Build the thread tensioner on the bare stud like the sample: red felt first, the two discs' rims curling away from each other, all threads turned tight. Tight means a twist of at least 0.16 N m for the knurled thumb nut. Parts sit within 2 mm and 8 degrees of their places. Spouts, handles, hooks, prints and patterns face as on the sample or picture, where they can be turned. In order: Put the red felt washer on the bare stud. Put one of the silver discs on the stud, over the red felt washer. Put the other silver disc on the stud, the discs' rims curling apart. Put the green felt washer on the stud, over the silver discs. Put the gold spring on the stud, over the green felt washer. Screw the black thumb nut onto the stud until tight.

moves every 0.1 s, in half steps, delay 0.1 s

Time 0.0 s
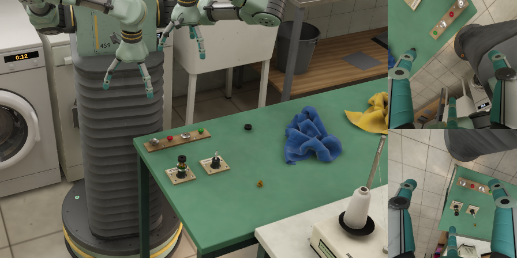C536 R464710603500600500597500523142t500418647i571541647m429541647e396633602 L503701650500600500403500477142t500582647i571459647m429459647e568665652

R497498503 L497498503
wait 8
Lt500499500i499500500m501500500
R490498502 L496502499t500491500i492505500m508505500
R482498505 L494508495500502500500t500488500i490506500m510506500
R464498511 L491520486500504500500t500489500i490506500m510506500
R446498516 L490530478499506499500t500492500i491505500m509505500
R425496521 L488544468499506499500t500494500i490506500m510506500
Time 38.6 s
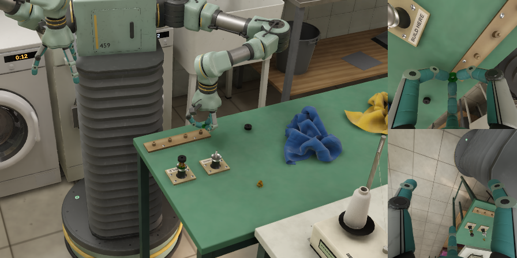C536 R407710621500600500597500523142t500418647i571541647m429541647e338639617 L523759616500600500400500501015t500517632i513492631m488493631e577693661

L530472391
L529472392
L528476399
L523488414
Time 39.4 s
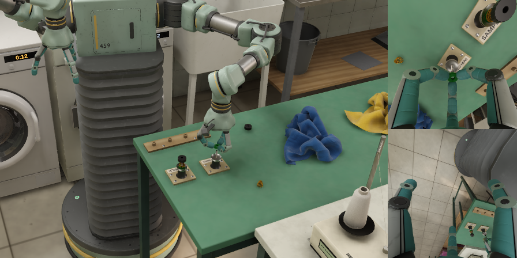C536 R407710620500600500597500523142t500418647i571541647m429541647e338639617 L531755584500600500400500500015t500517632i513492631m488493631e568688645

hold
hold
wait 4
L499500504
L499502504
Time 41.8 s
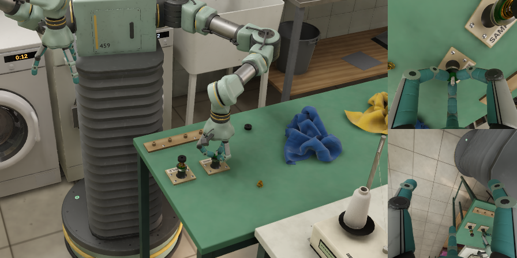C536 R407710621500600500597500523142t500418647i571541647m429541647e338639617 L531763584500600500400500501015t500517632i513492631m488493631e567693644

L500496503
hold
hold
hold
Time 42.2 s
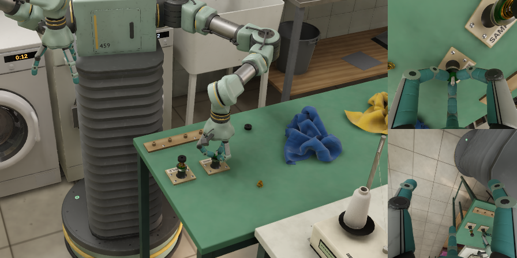C536 R407710620500600500597500523142t500418647i571541647m429541647e338639617 L531763584500600500400500500015t500517632i513492631m488493631e567693644

hold
L500500503
L500502503
L500506503
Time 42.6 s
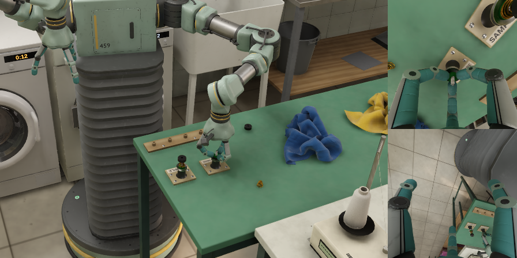C536 R407710621500600500597500523142t500418647i571541647m429541647e338639617 L531763584500600500400500501015t500517632i513492631m488493631e567693644

L500508503i497502499
L500498503m503502499
hold
Lt500498499
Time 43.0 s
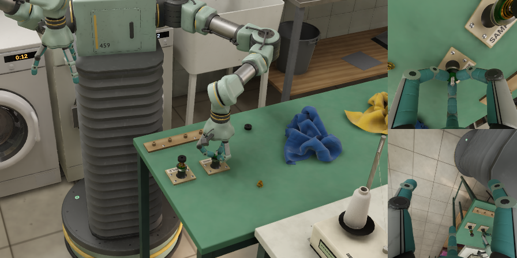C536 R407710621500600500597500523142t500418647i571541647m429541647e338639617 L531763584500600499400500501014t500516631i513492631m488493631e567693644

L499498501
hold
Lt500497499i496502498m503502498
L500500503t500498499i498501499m501501499
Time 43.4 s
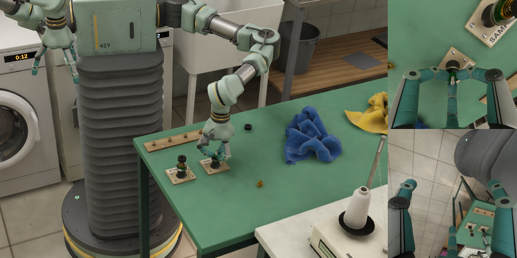C536 R407710621500600500597500523142t500418647i571541647m429541647e338639617 L531763584500600500400500501014t500517632i513492631m488493631e567693644

L500502503
L500506503i497502499
L500508503i497502498m502501498
L500498503t500498499
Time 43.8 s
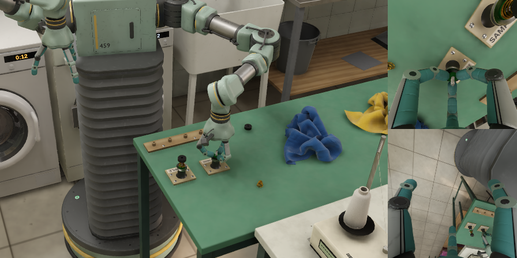C536 R407710621500600500597500523142t500418647i571541647m429541647e338639617 L531764584500600499400500501014t500516631i513492631m488493631e567693644

hold
hold
hold
hold
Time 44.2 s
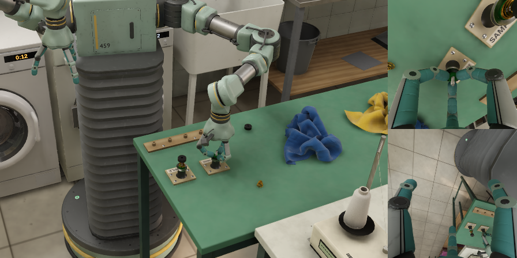C536 R407710620500600500597500523142t500418647i571541647m429541647e338639617 L531763584500600500400500501014t500517631i513492631m488493631e567693644

Lt500497499i496502499m503502499
Lt500498500i498501500m501501500
L500502503
L500504503t500498499i497502499m502501499
L500508503i497502498m503502498
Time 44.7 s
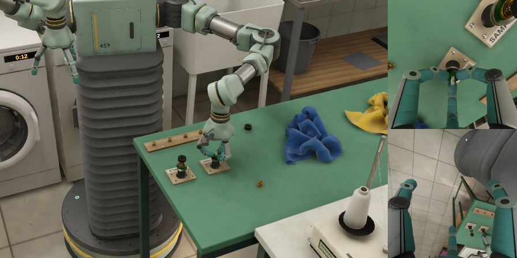C536 R407710621500600500597500523142t500418647i571541647m429541647e338639617 L531763584500600500400500501014t500516632i513492632m488493631e567693644

L500498503
hold
hold
hold
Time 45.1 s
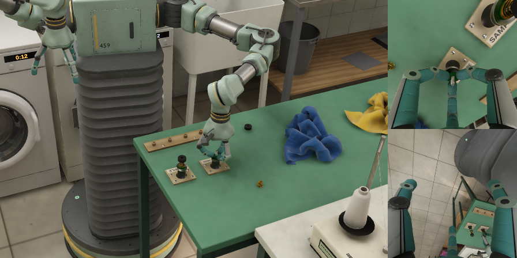C536 R407710621500600500597500523142t500418647i571541647m429541647e338639617 L531763584500600500400500501014t500517632i513492631m488493631e567693644

hold
Lt500497498i496502498
L500500503t500498499i498501499m501501499
L500502503
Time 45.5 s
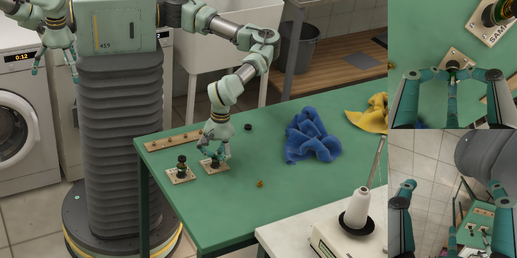C536 R407710621500600500597500523142t500418647i571541647m429541647e338639617 L531763584500600500400500501014t500517632i513492631m488493631e567693644

L500504503
L500508503i497502499m502501499
L500512503i497502498m503502498
L500498503t500498499
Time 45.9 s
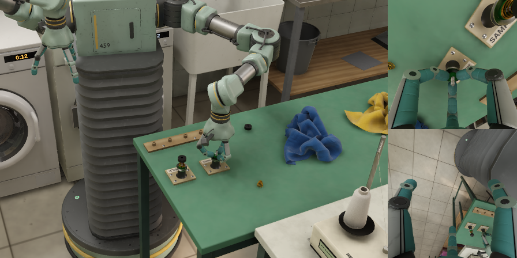C536 R407710621500600500597500523142t500418647i571541647m429541647e338639617 L531764584500600499400500501014t500516631i513492631m488493631e567693644

hold
hold
hold
hold
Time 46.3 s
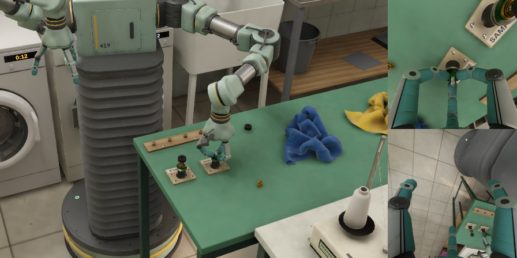C536 R407710620500600500597500523142t500418647i571541647m429541647e338639617 L531764584500600500400500501014t500517631i513492631m488493631e567693644

Lt500499499i498501499m501501499
Lt500500499i499500500m500501500
Lt500502500i501499500m499499500
Lt500503500i503498500m497498500
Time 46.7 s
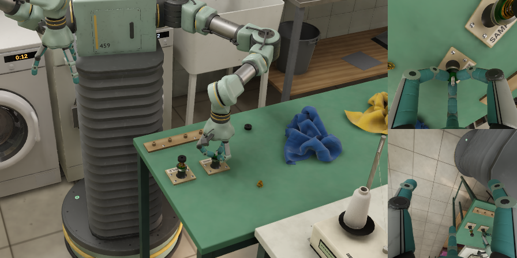C536 R407710621500600500597500523142t500418647i571541647m429541647e338639617 L531764584500600500400500501015t500517631i513492631m488493631e567693644

L499498501
hold
Lt500502500
Lt500501501
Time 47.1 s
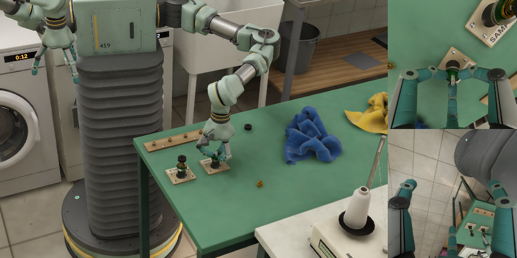C536 R407710621500600500597500523142t500418647i571541647m429541647e338639617 L531764584500600500400500500021t500520631i516491631m485492631e567693644

L499490501t500505501i504498501m495497501
L499476501i505498501
L507456498t500504501i504498501m495497501
L519440490t500501501i502499501
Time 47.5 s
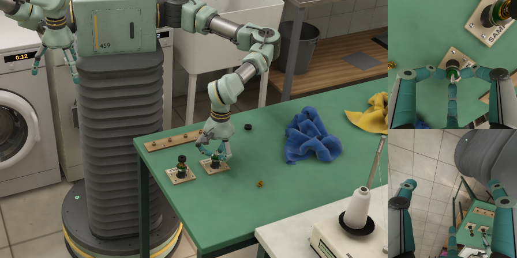C536 R407710620500600500597500523142t500418647i571541647m429541647e338639617 L532760584500600500400500501030t500525632i520489632m481489632e567691644

L544448478
L569476462m499500501
L591508452t500499500
L600522444
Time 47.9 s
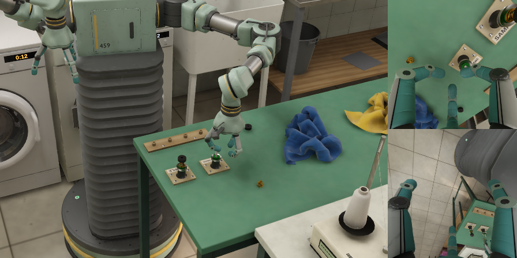C536 R407710621500600500597500523142t500418647i571541647m429541647e338639617 L540754579500600500400500501032t500525633i520488632m479488632e568688645

L602526446
L599526446
L584532454
L563540465
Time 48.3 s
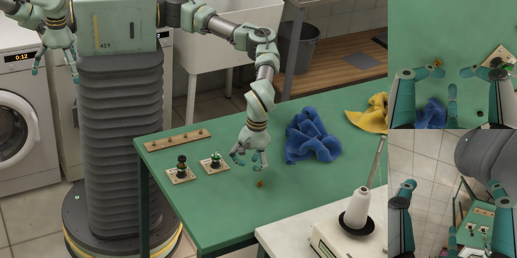C536 R407710620500600500597500523142t500418647i571541647m429541647e338639617 L561761567499600500400499501032t500524633i520488632m479488633e562691638

L539540481
L519532493
L506518500
L500508503
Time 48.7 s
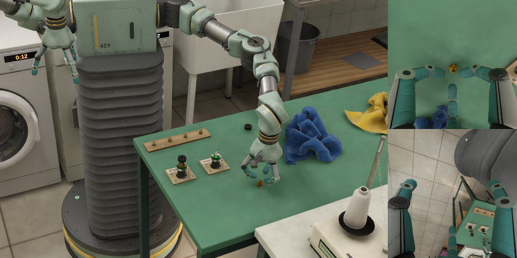C536 R407710620500600500597500523142t500418647i571541647m429541647e338639617 L566767565500600500400500501032t500524633i520488632m479488633e559696634

hold
hold
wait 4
L497502503
L496512504
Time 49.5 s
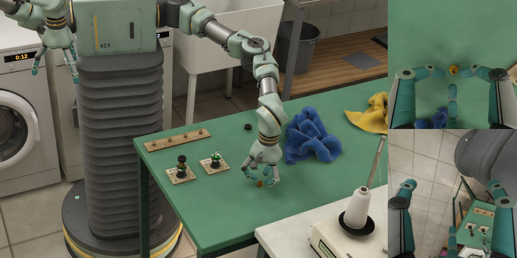C536 R407710621500600500597500523142t500418647i571541647m429541647e338639617 L566768565500600500400500501032t500524633i520488632m479488633e559696634

L495522503
L496530502
L497528503
L499522504
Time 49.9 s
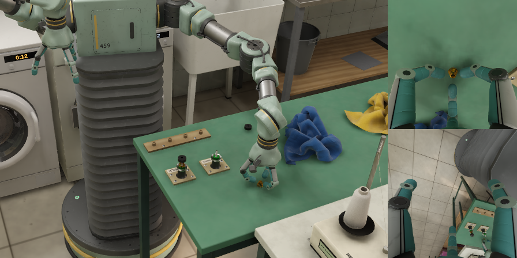C536 R407710621500600500597500523142t500418647i571541647m429541647e338639617 L566773565500600500400500501032t500524633i520488632m479488633e558699634

L499510504t500495500i496502500m505502500
hold
L499502501
L499502501t500497500i496502500m504502500
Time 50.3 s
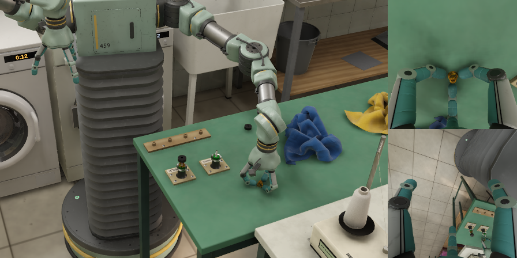C536 R407710621500600500597500523142t500418647i571541647m429541647e338639617 L566774565500600500400500500025t500520632i518490632m482490632e558700634

Lt500497500i496502500m504502500
Li496502501m504502501
Lt500497501i496502501m504502501
Lt500497501i496502501m504502501
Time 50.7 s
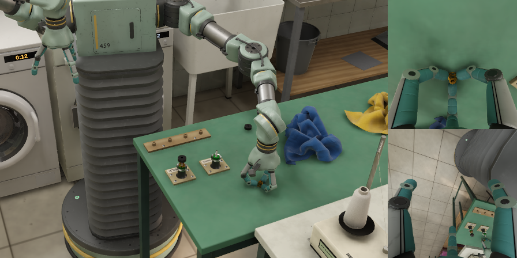C536 R407710621500600500597500523142t500418647i571541647m429541647e338639617 L565775564500600500400500501016t500517632i513492632m487492632e557700633

Lt500501500i500501500m502501500
Lt500499499i498502498m502502498
Lt500498497i496503496m504503496
Lt500497498m504502497
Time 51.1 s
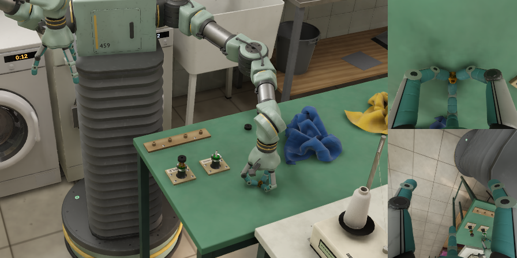C536 R407710621500600500597500523142t500418647i571541647m429541647e338639617 L566774564500600500400500501014t500516632i513493632m488493632e557700633

hold
hold
L499496504
L499486504
L495468506
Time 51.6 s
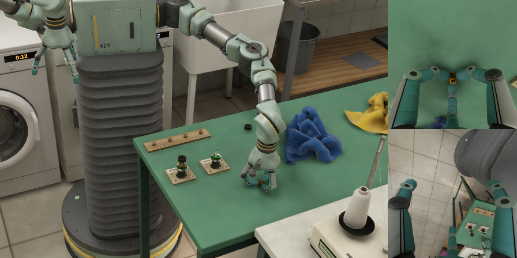C536 R407710621500600500597500523142t500418647i571541647m429541647e338639617 L565774565500600500400500501014t500516632i513493632m488493632e558700634

L486446509
L464438522
L437442538
L415452550
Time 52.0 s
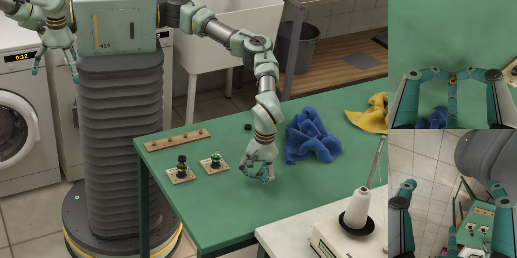C536 R407710620500600500597500523142t500418647i571541647m429541647e338639617 L562766567500600500400500501014t500516632i513493632m488493632e560695636

L404456557
L403460558
L401462557
L410468551
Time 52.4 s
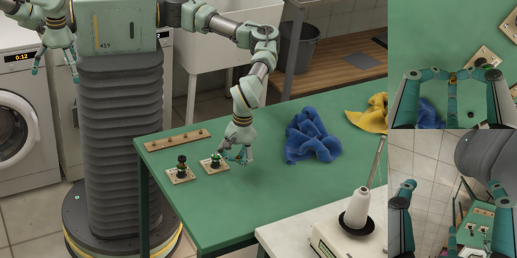C536 R407710621500600500597500523142t500418647i571541647m429541647e338639617 L545759577500600499400500501014t500516632i513493632m488493632e566690643

L423478544
L445494534
L469506520
L486512509
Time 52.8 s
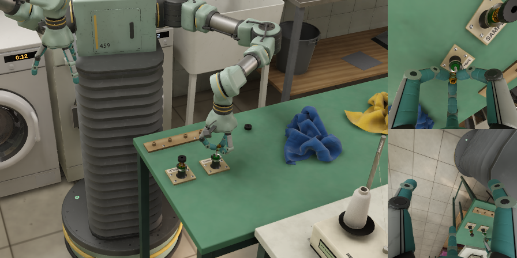C536 R407710621500600500597500523142t500418647i571541647m429541647e338639617 L532756584500600500400500501014t500516632i513493632m488493632e568688645

hold
hold
L500498503501500499500
hold
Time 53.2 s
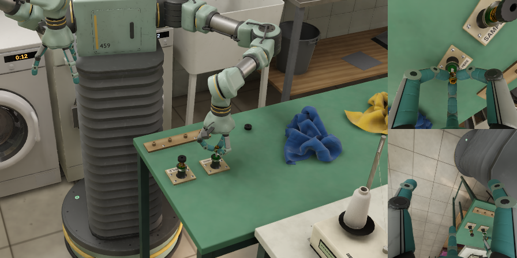C536 R407710620500600500597500523142t500418647i571541647m429541647e338639617 L531757584500600500400500500014t500516632i513493632m488493632e567689644

hold
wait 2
L500500500
L500502500
L500506500
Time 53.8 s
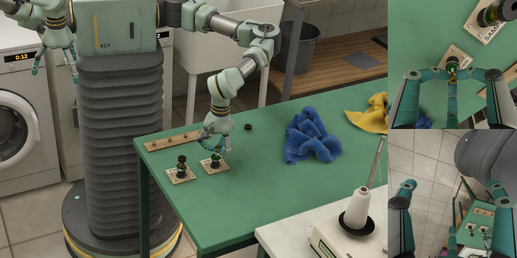C536 R407710621500600500597500523142t500418647i571541647m429541647e338639617 L531757584501600500400501500014t500516632i513493632m488493632e567689644

L500508500
L499508501
L499508501
L499508501
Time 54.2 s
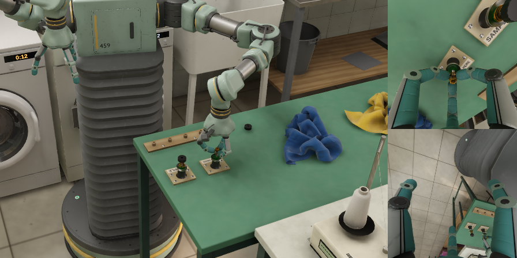C536 R407710621500600500597500523142t500418647i571541647m429541647e338639617 L531759584501600500400501500014t500516632i513493632m488493632e567689644

L500510503
L500510503
L500510503
L499510501
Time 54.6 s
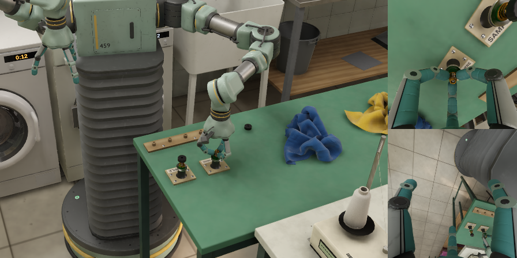C536 R407710621500600500597500523142t500418647i571541647m429541647e338639617 L532762584501600500400501500014t500516632i513493632m488493632e567691644

L499510501
hold
L500498503
hold
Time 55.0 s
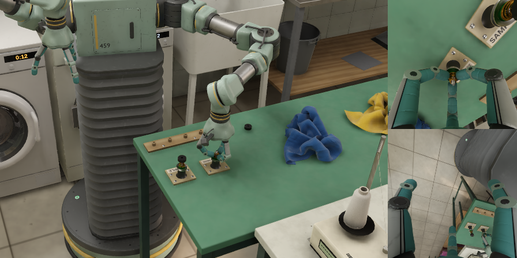C536 R407710621500600500597500523142t500418647i571541647m429541647e338639617 L531763584501600500400501500014t500516632i513493632m488493632e567692644

hold
L499498501
hold
Li496502498m503502498
Lt500499499i498501499m501501499
Lt500501500i501500500m499500500
